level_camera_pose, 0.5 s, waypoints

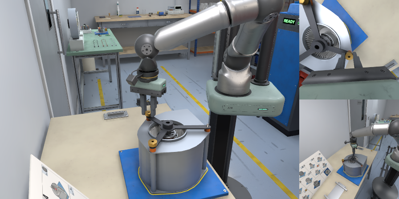R -11 387 735, 0 100 0, -89 0 45, 23. Base. Camera 586, -1 42 91, 100 2 0
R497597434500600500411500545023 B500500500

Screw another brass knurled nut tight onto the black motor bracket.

R497597434500600500421500561036
